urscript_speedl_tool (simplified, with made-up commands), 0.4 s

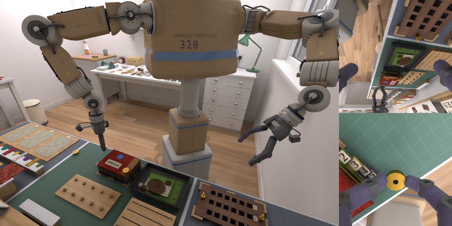R -306 503 590, 0 100 0, -43 0 90, 19, tips 0 -18 145, 0 18 146. L 267 365 418, -57 82 5, -9 0 -100, 95, tips 0 56 146, 0 -55 147. Base. Camera 560, 1 48 88, 100 -1 0

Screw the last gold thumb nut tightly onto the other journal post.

right: speedl(in_tool([-0.104, -0.151, -0.047, 0.01, -0.01, -1.97]), a=5)
right: rq_move(247)
right: set_thumb([0.000, 0.000, 0.000])
right: set_index([0.000, 0.000, 0.000])
left: speedl(in_tool([0.000, 0.000, 0.000, 0.00, 0.00, 0.00]), a=5)
left: rq_move(63)
left: set_thumb([0.000, 0.000, 0.000])
left: set_index([0.000, 0.000, 0.000])
set_base([0.000, 0.000, 0.000])
